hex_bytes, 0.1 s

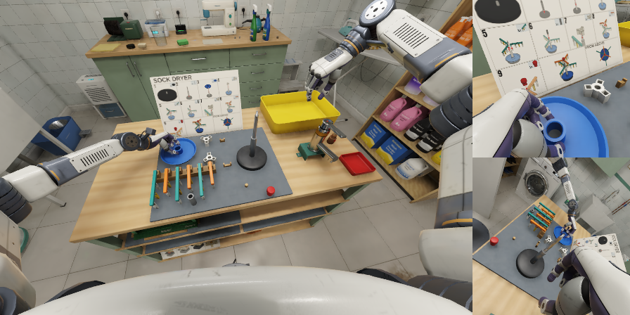R 271 291 501, 0 100 0, -98 0 -20, 15, tips 15 26 124, 15 68 126, 7 44 74, -10 40 66, -22 39 59. L -285 565 509, 55 84 1, 2 0 -100, 21, tips 15 -22 124, 15 -72 125, 6 -43 74, -10 -40 66, -21 -39 60. Camera 603, 0 78 63, 100 0 0

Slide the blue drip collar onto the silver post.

800800800800800800D96800800800800800800800800800800800800800800800800800800800800800F548007AC7E680D8567E58008008008008008007FF8007F2
